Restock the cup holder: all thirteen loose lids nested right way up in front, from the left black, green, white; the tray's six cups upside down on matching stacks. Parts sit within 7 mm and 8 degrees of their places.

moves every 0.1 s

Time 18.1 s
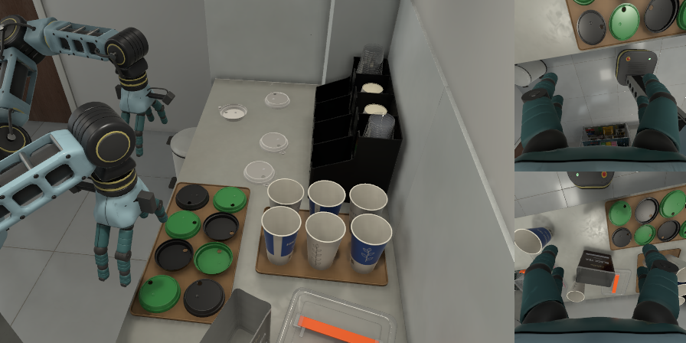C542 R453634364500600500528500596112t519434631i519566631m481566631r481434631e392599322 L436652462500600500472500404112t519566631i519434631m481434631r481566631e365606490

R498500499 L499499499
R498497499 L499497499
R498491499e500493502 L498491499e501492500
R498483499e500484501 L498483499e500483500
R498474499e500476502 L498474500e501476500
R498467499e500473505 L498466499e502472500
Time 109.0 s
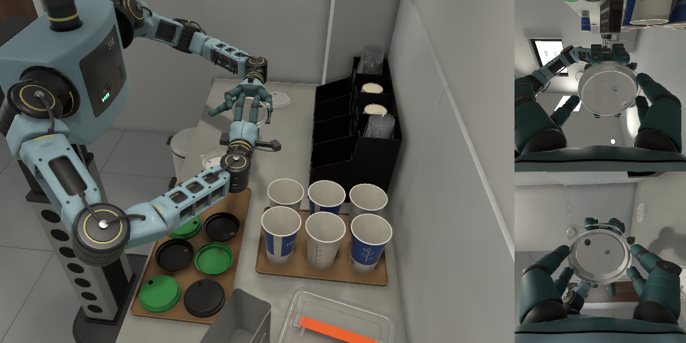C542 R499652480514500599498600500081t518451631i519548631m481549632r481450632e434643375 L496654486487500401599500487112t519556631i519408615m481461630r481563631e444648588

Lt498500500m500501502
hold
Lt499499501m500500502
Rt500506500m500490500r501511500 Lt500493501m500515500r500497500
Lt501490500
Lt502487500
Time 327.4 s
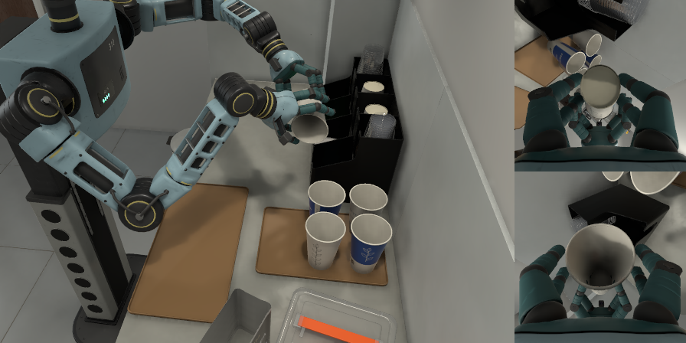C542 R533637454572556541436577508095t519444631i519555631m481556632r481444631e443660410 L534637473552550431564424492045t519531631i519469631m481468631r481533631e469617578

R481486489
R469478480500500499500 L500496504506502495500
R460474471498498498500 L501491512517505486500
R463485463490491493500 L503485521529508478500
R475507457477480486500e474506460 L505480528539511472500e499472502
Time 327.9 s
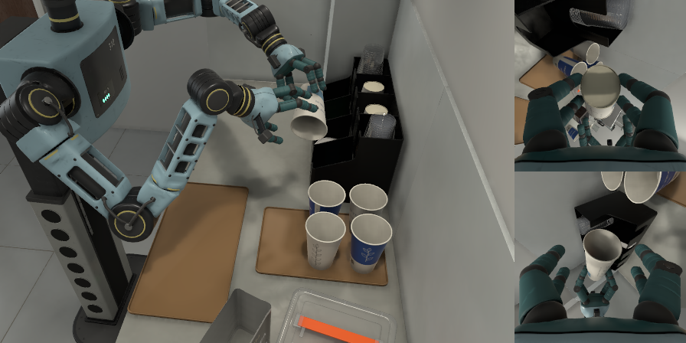C542 R522630446573555540439579505095t519444631i519555631m481556632r481444631e440661404 L535635476555554436554419478045t519531631i519469631m481468631r481533631e468614578

R489528452466470479500e462507453 L507478532546514471500e499468499
R499542449460465475500e456505451 L508477533551516472500e500467497
R503548447458463472500e453502453 L510478532553518475500e501468492
R504551447458463471500e455498459 L512479530554519478500
R505551447458463470500e459495465 L518480528553519482500
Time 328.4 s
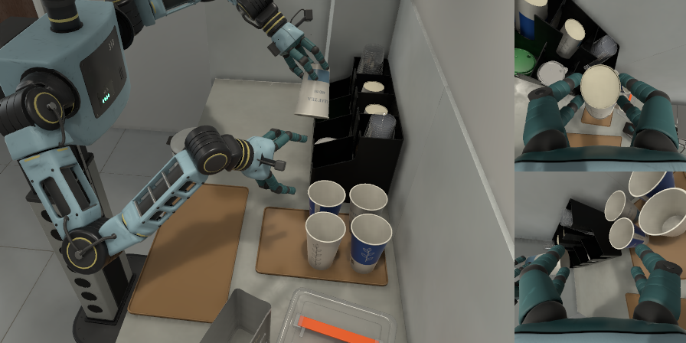C542 R521647424571553546485576436095t519444631i519556631m481556632r481444631e423663386 L540626491567566466510447416045t519531631i519469631m481468631r481533631e468602578

R505551448458463469500e465493471 L527482526549517486500
R505551447458464468500e472492477 L540485521540514489500
R505551447458464467500e480494484 L556490513528510492500
R505547451461467469500 L568495506519507493500
R504541458466472472500 L575498500513505494500
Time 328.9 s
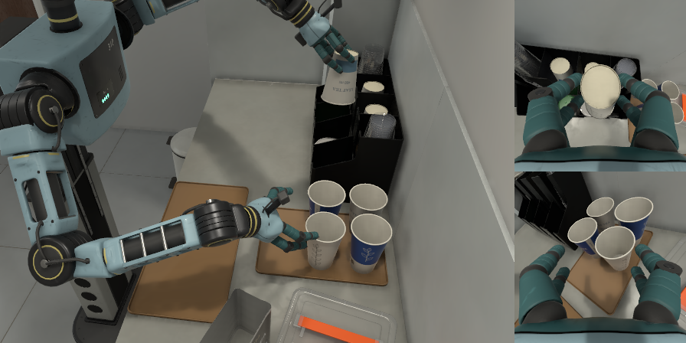C542 R523666405569551552543529414095t519444631i519556631m481556632r481444631e412660377 L557622497572568485490488401045t519531631i519469631m481468631r481533631e472595567

R503530469475480479500 L571500498510503494500
R501517482484488488500 L562501497508503495500
L545500498506502495500
R498502499497498498500 L525500499
hold
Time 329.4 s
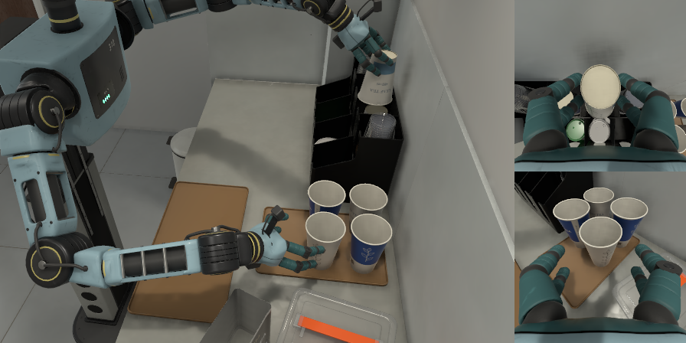C542 R524674397569550553561501420095t519444631i519556631m481556632r481444631e411660376 L581622496574566489486500401045t519531631i519469631m481468631r481533631e478597548

hold
hold
R499499501
hold
L499500501
hold
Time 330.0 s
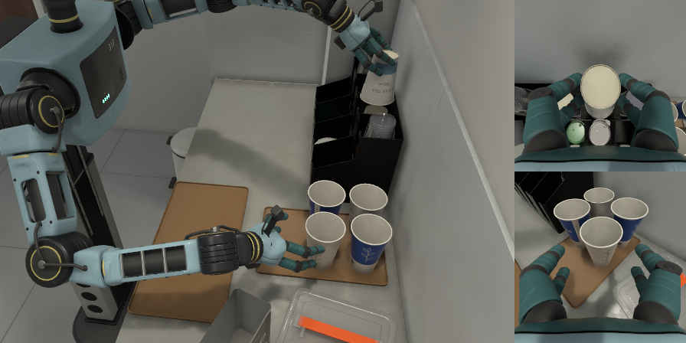C542 R524674397569550553561501420095t519444631i519556631m481556632r481444631e411660376 L582622496576565489486500401045t519531631i519469631m481468631r481533631e478597547

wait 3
R499499502 L498499503
hold
L498499503
hold
hold
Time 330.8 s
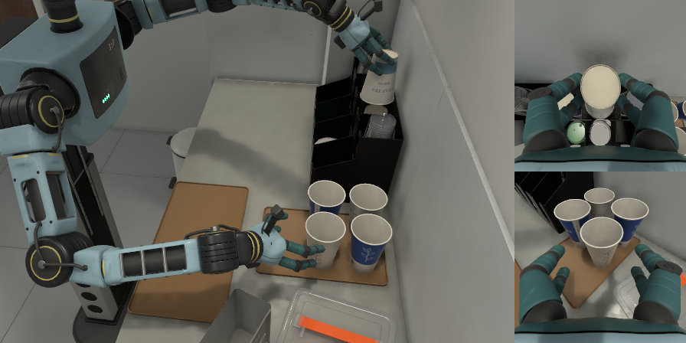C542 R524674398569550553561501420095t519444631i519556631m481556632r481444631e411660376 L582622497576565489486500401045t519531631i519469631m481468631r481533631e478597548

R499499501
hold
R504502504 L498501501
R514509510499500500500 L498505501
R524515516 L499513502499499500500
R529519520 L499522502
R529520522 L500530502
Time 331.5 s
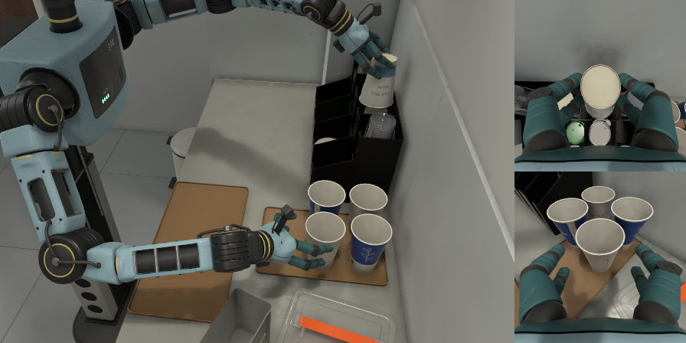C542 R530678401569550553561501421095t519444631i519556631m481556632r481444631e417661379 L581626497576565490486500401045t519531631i519469631m481468631r481533631e479599548

R528520523 L500536501
R524518521 L499540500
R519514518 L500543500
R514510513 L501543500
L501537501
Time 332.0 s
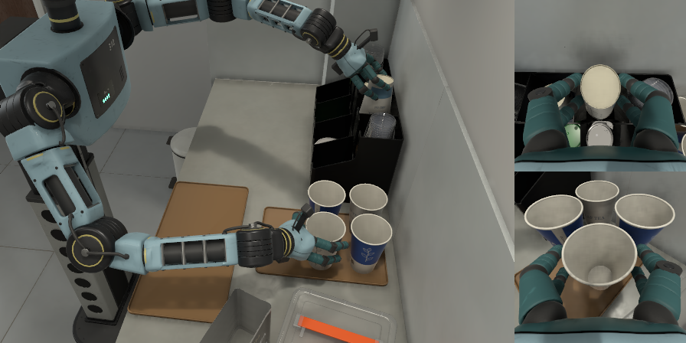C542 R540684408569550553561501421095t519444631i519556631m481556632r481444631e426661386 L582640497576565490487500401045t519531631i519469631m481468631r481533631e479605549

L500527501
L499516501
hold
hold
hold
